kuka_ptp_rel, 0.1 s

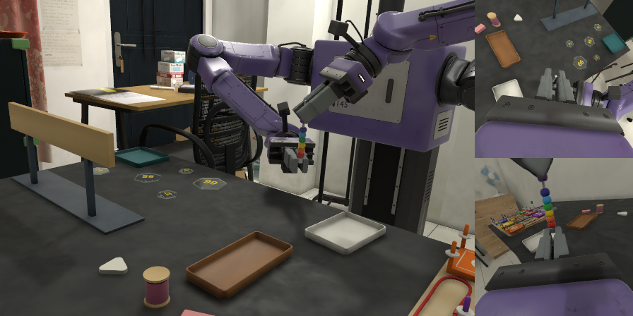R joints 100 34 50 130 -58 67 110, 458 45 86, 68 73 0, 73 -68 0, 9. L joints 146 47 53 133 70 43 48, 467 52 189, 59 -46 -67, -59 -81 3, 13. Torso joints 586. Camera 1087 475 320, -70 -66 -29, -70 72 4

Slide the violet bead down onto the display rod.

R: GRIP(0.4)
L: GRIP(8.2)
